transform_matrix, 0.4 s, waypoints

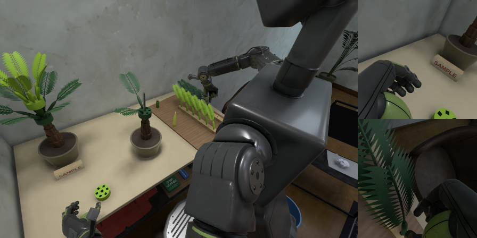R 382 -483 98, -32 19 -93, 1 -98 -21, 13, tips 15 27 124, 15 67 125, 6 43 74, -10 40 66, -21 39 60. L 393 374 87, 52 -62 -58, -77 -64 0, 58, tips 15 -11 124, 21 -83 126, 4 -83 125, -13 -84 122, -28 -85 109. Base. Camera 28 416 745, 40 -64 -66, -80 -60 9
right matrix: 0.946 0.015 -0.323 0.382 0.081 -0.978 0.193 -0.483 -0.313 -0.208 -0.927 0.098; gripper: 0.013; thumb: 0.015 0.027 0.124; index: 0.015 0.067 0.125; middle: 0.006 0.043 0.074; ring: -0.010 0.040 0.066; little: -0.021 0.039 0.060
left matrix: 0.367 -0.768 0.525 0.393 -0.446 -0.641 -0.625 0.374 0.816 -0.005 -0.578 0.087; gripper: 0.058; thumb: 0.015 -0.011 0.124; index: 0.021 -0.083 0.126; middle: 0.004 -0.083 0.125; ring: -0.013 -0.084 0.122; little: -0.028 -0.085 0.109
base: 0.000 0.000 0.000

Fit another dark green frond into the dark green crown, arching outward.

right matrix: 0.948 0.006 -0.319 0.371 0.069 -0.980 0.185 -0.477 -0.312 -0.197 -0.930 0.069; middle: 0.006 0.043 0.073; little: -0.022 0.039 0.059
left matrix: 0.368 -0.768 0.525 0.393 -0.445 -0.641 -0.625 0.374 0.816 -0.003 -0.578 0.087; thumb: 0.015 -0.010 0.124; index: 0.022 -0.083 0.125; ring: -0.012 -0.084 0.121
